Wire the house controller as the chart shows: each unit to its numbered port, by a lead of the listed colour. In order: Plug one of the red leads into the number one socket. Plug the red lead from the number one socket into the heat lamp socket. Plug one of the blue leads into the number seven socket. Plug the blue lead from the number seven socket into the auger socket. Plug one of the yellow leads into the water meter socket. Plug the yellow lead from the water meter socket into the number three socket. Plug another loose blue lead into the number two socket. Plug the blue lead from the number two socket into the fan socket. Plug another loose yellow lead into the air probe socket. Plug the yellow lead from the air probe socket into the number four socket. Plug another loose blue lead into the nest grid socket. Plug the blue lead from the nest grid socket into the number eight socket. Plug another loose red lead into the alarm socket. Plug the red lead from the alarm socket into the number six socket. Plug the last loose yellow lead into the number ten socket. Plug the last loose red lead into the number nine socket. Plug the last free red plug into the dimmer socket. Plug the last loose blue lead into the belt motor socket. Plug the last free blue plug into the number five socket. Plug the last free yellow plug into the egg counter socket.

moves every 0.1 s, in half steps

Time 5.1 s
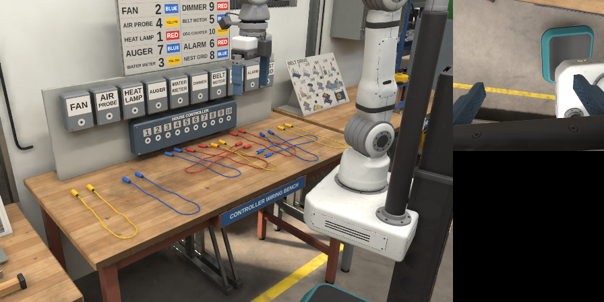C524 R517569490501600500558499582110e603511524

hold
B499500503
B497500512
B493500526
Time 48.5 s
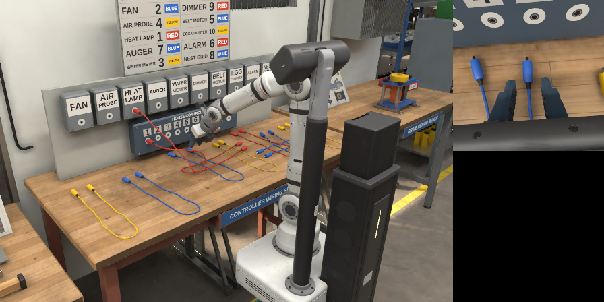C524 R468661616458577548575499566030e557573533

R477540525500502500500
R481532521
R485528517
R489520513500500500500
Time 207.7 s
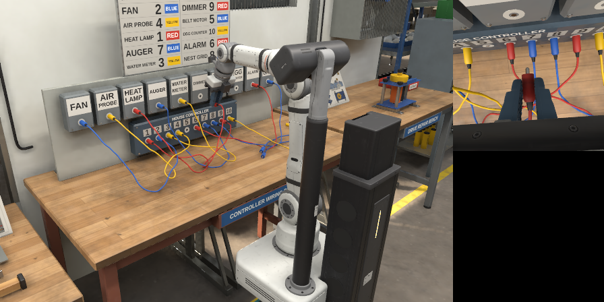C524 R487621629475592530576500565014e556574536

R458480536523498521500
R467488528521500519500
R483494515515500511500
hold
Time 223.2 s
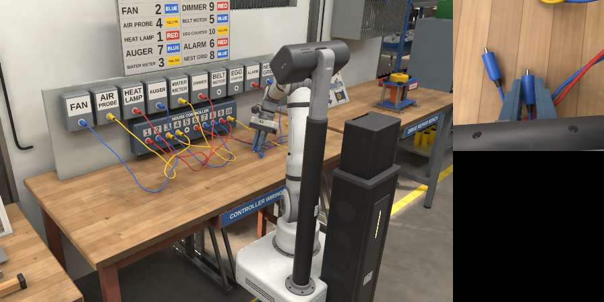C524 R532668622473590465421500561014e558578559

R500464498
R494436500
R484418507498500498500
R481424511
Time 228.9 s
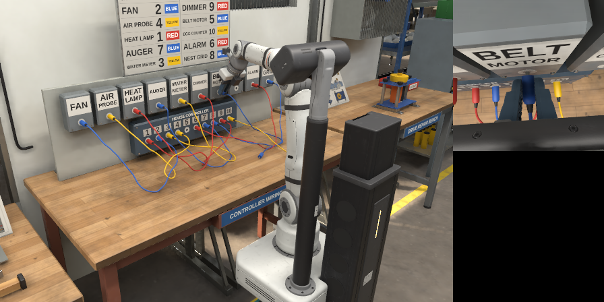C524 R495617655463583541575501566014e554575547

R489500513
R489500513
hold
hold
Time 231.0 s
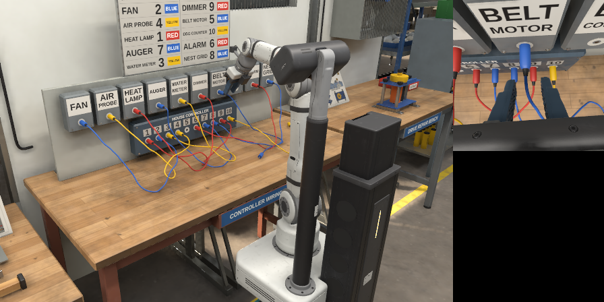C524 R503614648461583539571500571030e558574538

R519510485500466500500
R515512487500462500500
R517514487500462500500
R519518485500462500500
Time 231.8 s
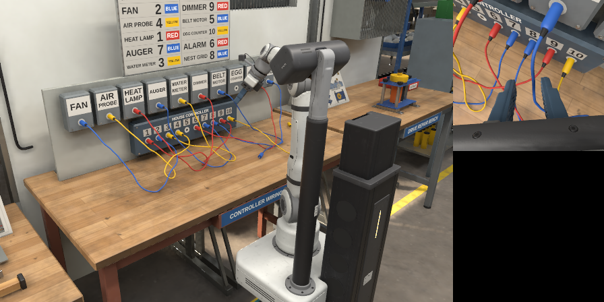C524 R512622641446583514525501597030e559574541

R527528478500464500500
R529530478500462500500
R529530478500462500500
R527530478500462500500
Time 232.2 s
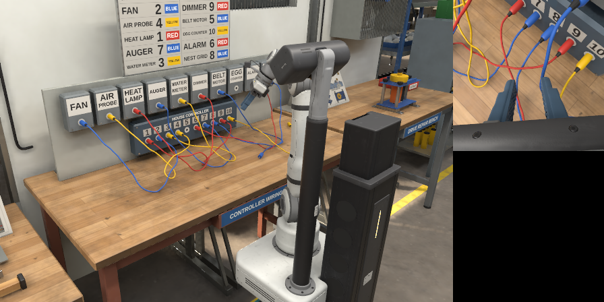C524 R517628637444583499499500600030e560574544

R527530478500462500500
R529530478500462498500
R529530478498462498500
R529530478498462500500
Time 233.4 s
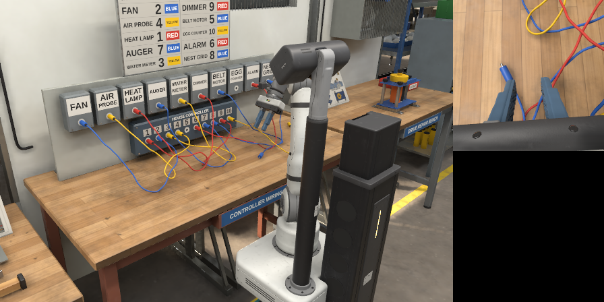C524 R534646623461582459428500570030e561577556

R525528481500464498500
R525526481498468498500
R521522483500474500500
R517516489500478500500
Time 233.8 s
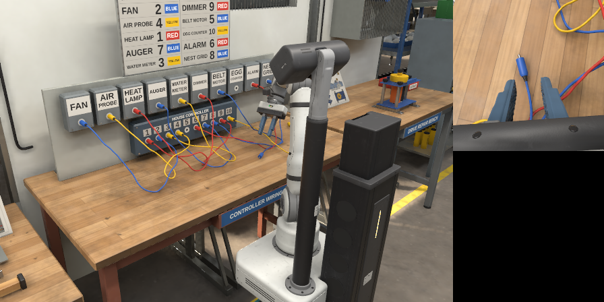C524 R539651620470582452415500553030e561578558

R512510493500486500500
hold
R500500498500498500500
hold
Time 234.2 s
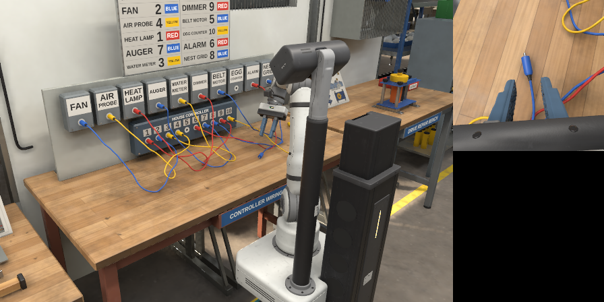C524 R540652619472582450413500549030e560578559

R500500500
R500502498
R497516490
R491530480500498498500
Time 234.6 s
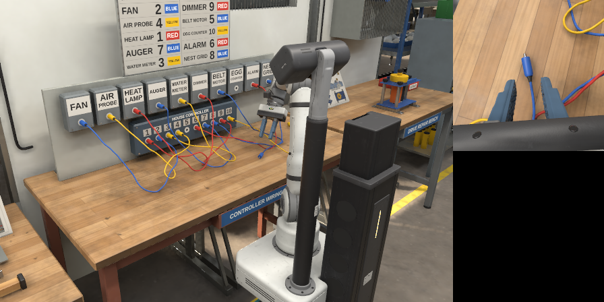C524 R539654618473582450413500549030e560578559

R489542475
R486546473
R487542475
R487536479
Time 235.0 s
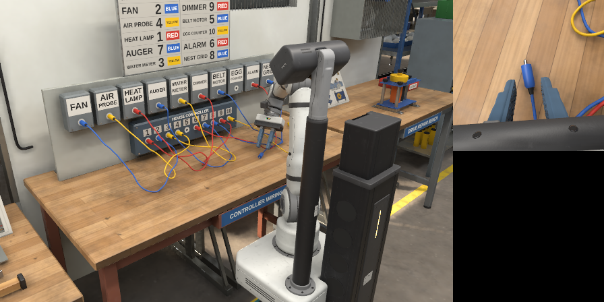C524 R537662613474582450412501548030e559577557

R491530482
R493526484
R493520486
R493518488
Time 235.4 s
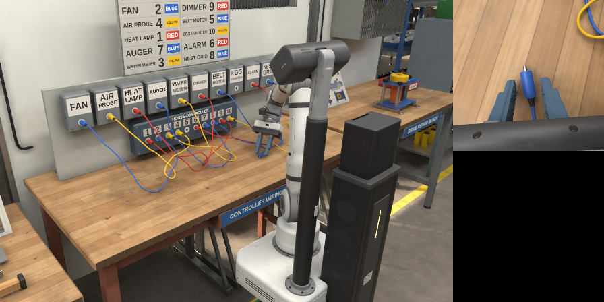C524 R535667610474582450412501548030e559577556

hold
hold
R500500500
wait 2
R500500500500500500470
hold
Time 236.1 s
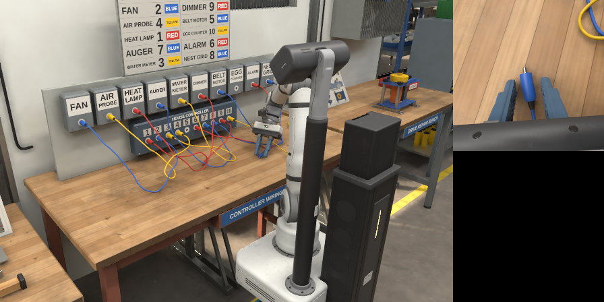C524 R535668609474582450412501548028e559577556

hold
hold
hold
hold
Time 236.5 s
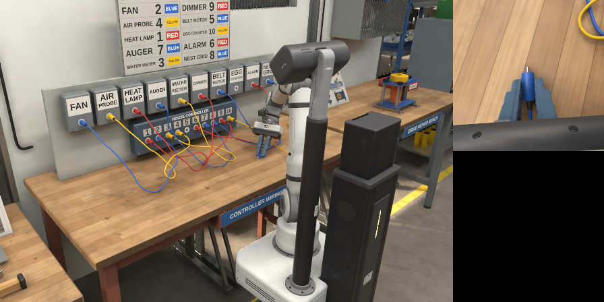C524 R535668609474582450412501548014e559577556

R500486500
R500460500
R500438500502504502500
R500432498500510502500
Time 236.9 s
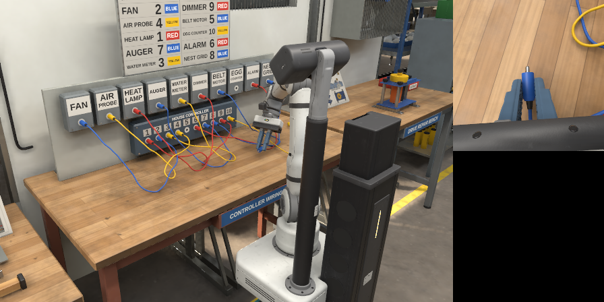C524 R535660609472583451413500549014e559576553

R500444498500520500500
R500464500500530500500
R502480500500536500500
R502488500500540500500
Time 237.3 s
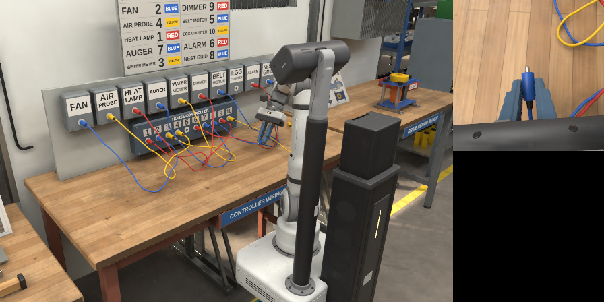C524 R535653609463583458425500567014e561575547

R500490500500540500500
R498492500500540500500
R496492500500538500500
R494490498500540500500
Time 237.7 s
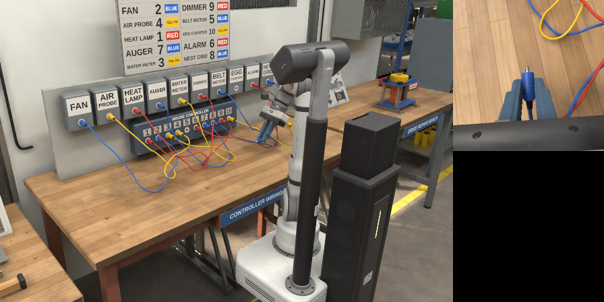C524 R534651609453583470446501584014e562574540

R488488497500540500500
R480486497500540500500
R474484497502538498500
R472482496504538494500
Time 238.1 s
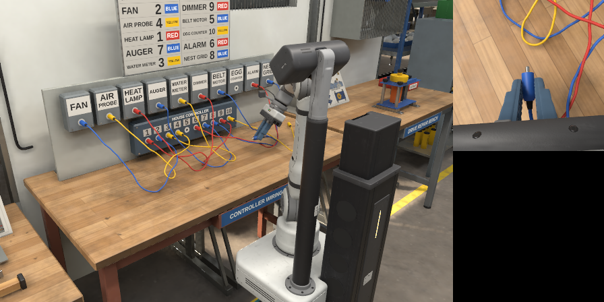C524 R530649609447584484472500596014e562573530

R468482494504540492500
R462480494502540492500
R454478495502540492500
R448476493501540490500
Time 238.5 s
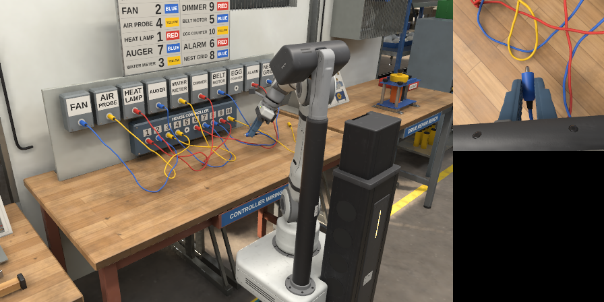C524 R522645607451587500499500600014e563574519

R443474491499540490500
R441472491498540492500
R440474493498538492500
R439474491498538492500
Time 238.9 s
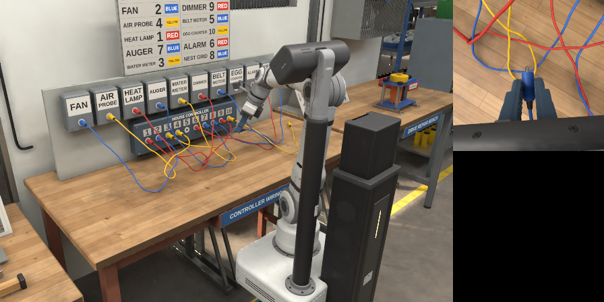C524 R510640606459591511526500596014e567575513

R439474491498540492500
R439472491498540496500
R442474493500540502500
R446478493502540504500
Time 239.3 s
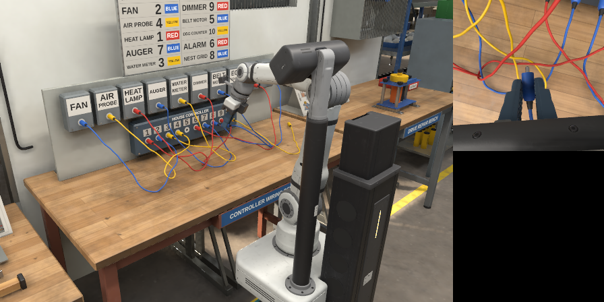C524 R498635604466592521552499585014e571575515

R450484495502540506500
R456490498504540508500
R456502502507534510500
R446514507507526510500
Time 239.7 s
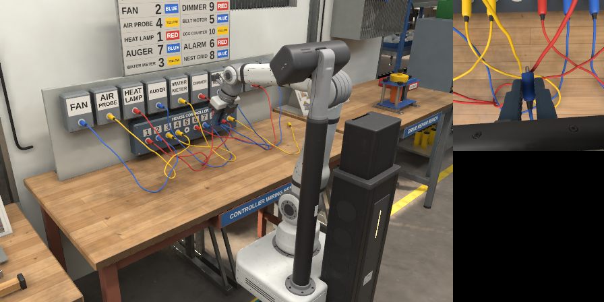C524 R489634604469589533572499570014e572574518

R441534517506516508500
R447552525506508506500
R461556524508502508500
R475548521511500509500
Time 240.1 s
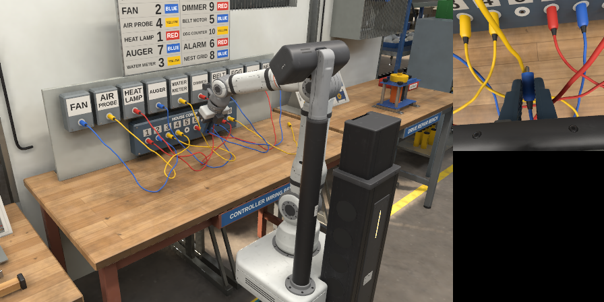C524 R479644608467586539575499566014e567573524

R487532515509498510500
R496514506
R500504502502500502500
hold
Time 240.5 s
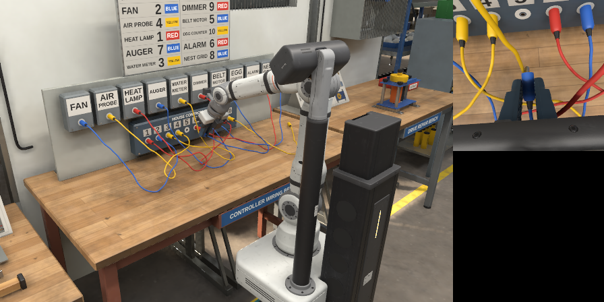C524 R478647610464583542575500566014e566573525

hold
R491502511
R479506523
R470512536
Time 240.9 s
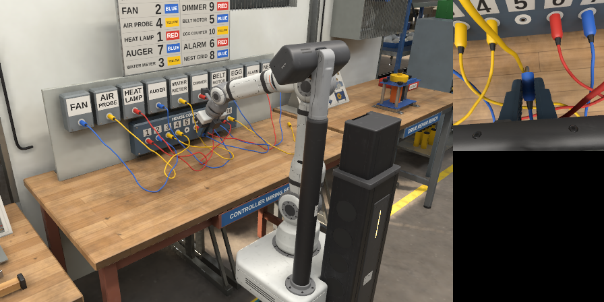C524 R476647613464583542575499566014e564573527

R466512540
R464512540500500500500
R466510538
R474508530
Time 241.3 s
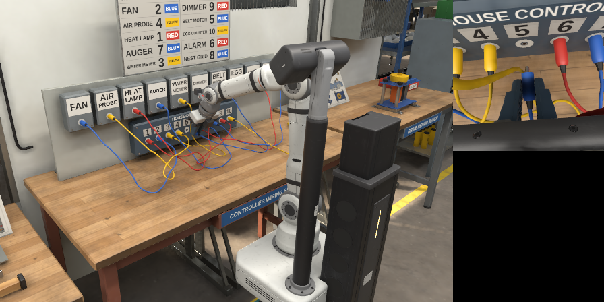C524 R469650621464583542575500566014e556574534

R481506521500500500500
R489504513
hold
hold
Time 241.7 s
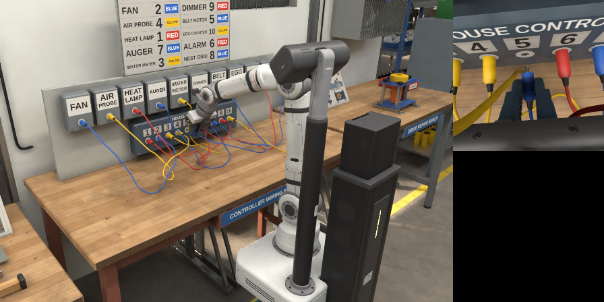C524 R467651623464583542575500566014e553574537

hold
hold
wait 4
R498498502
R496496504
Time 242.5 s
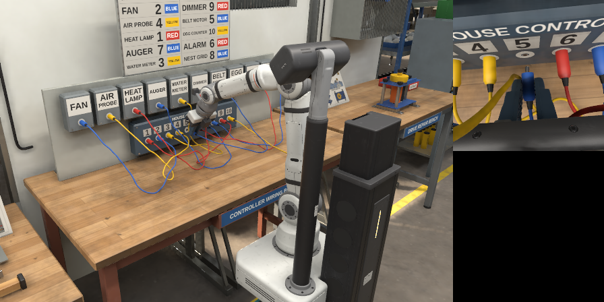C524 R467650623464583542575499566014e553574537

R494496506
R492496506
R492496506
R492498508
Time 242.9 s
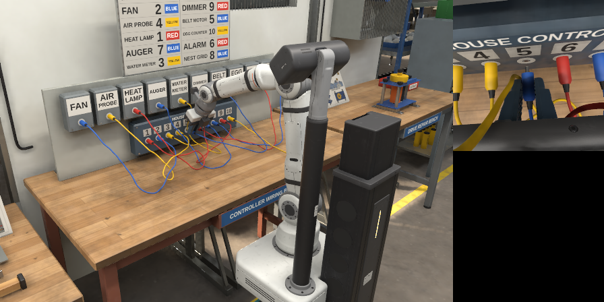C524 R465650624464583542575499566014e552574538

R492500508
R491500511
R490498509
R493498510
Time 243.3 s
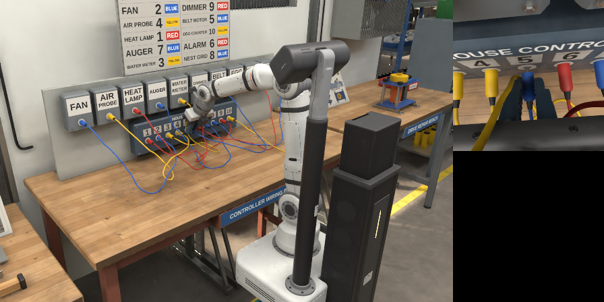C524 R464650626464584541575499566014e550575540

R491498511
R491500513
R489500513
R489500515
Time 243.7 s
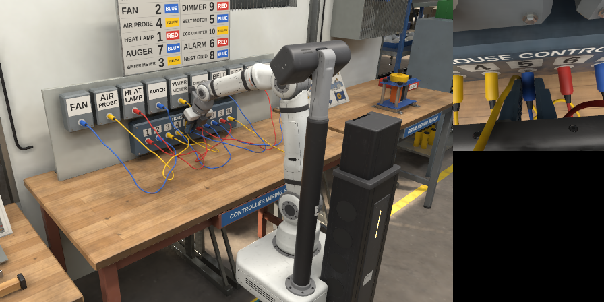C524 R463650627465584541575499566014e549575541

hold
hold
hold
R498498502
R502498498
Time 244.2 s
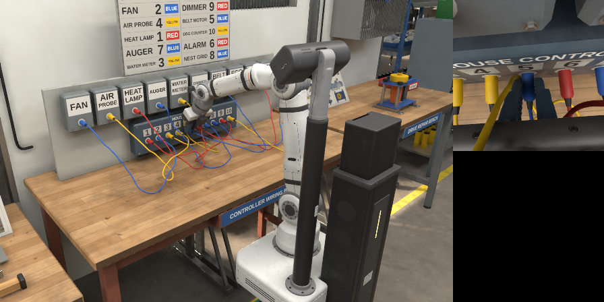C524 R463650627464584541575499566014e548575541

hold
R504498498
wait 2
R500498500
hold
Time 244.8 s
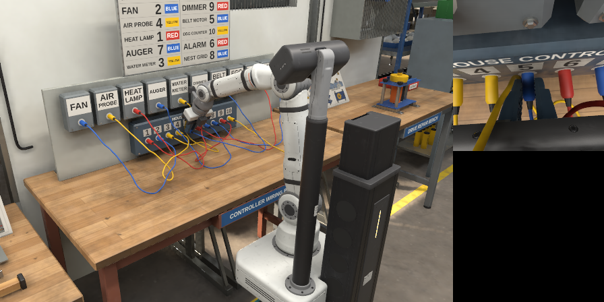C524 R463650627464583542575500566014e549575541

hold
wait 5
R500500500500500500516
hold
hold
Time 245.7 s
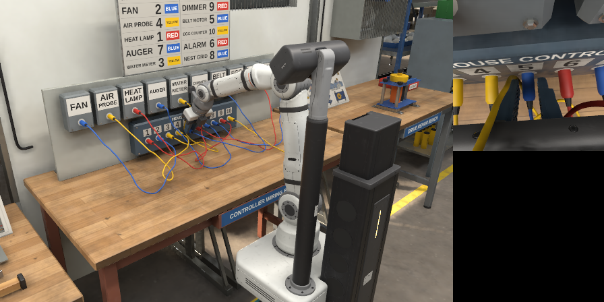C524 R463650627464583542575499566026e549575541

R500500500
R504496498
R513478485
R526458470
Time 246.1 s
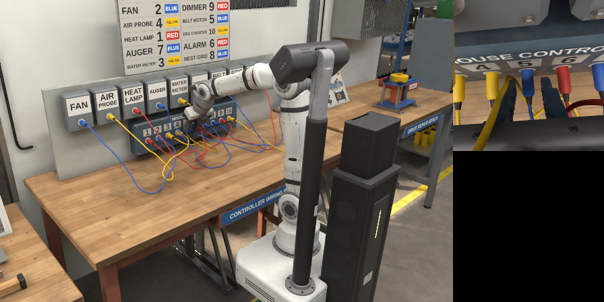C524 R464647625464583542575499566030e550575540

R540440456498500498500
R547434447
R555432441496500496500
R565434436494500494500
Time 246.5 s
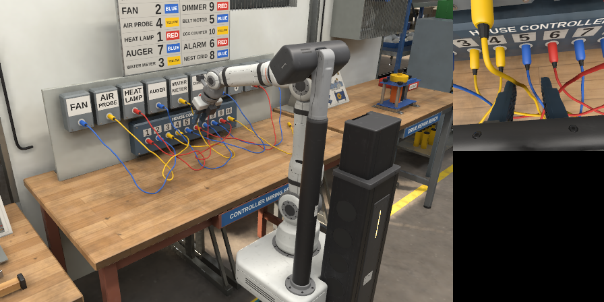C524 R474634615465585540575499566030e561573530

R575440442492500494500
R586452455492502494500
R595468485492508492500
R601484516494514492500
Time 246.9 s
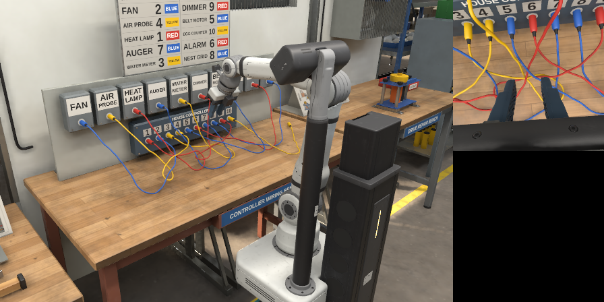C524 R492625608470588537577500563030e572574518

R601496545496520494500
R597504559498522498500
R596510565500522498500
R594512569504520500500
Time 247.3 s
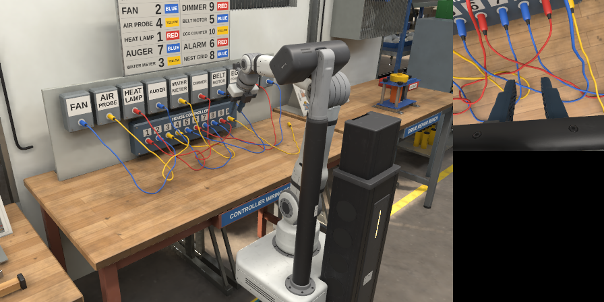C524 R511626619476589540585500552030e570575514

R596512569508520502500
R596512569510522503500
R596512569512522503500
R596510569512520503500
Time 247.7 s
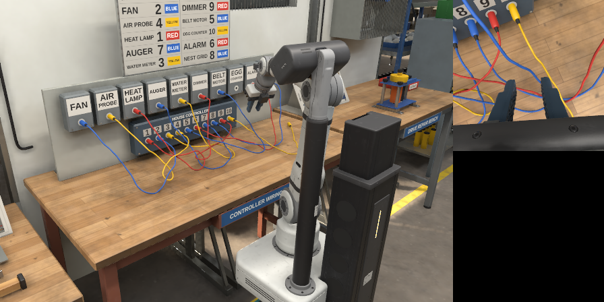C524 R529628632479585549592500540030e566574514

R596510569514520503500
R596512569514520503500
R596512569512520503500
R596512571508522502500
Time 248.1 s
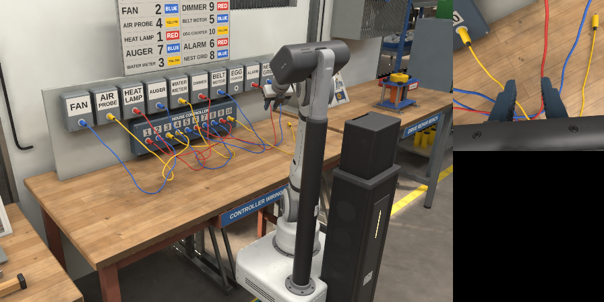C524 R548630646484580558596500528030e562574518

R596512569506522502500
R596514569504522500500
R594516571504524500500
R586522577504524500500
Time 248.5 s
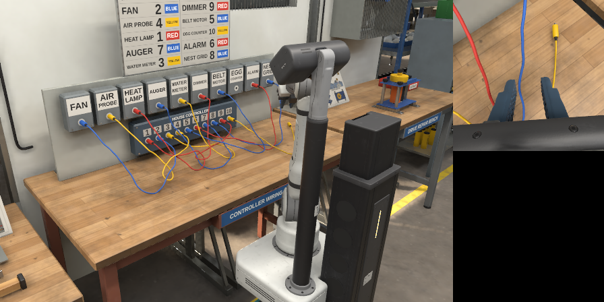C524 R566633659492578562599500513030e562573530

R575536582504518500500
R561548587504510500500
R541562588
R525570585
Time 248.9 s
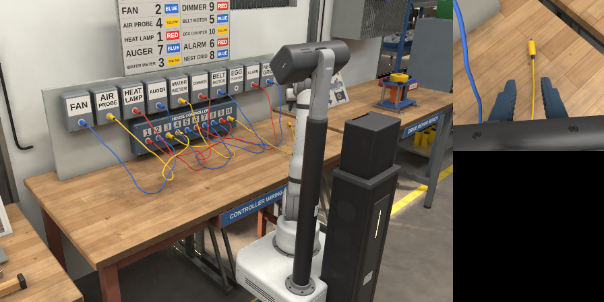C524 R577642676496577563600500507030e565575547

R510570578
R506564568
R501552554
R500540540
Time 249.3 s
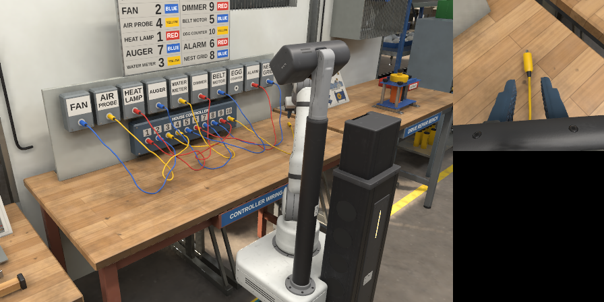C524 R578654689496577563600500506030e567579563

R499520524
hold
hold
hold
R500504502
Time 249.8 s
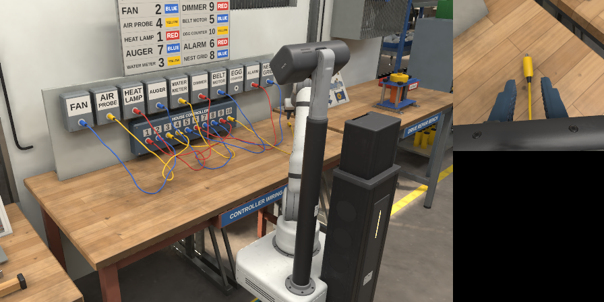C524 R578656691496577563600500506030e567581566

R501518514
R500536530500498500500
R498546538
R498540536500498500500
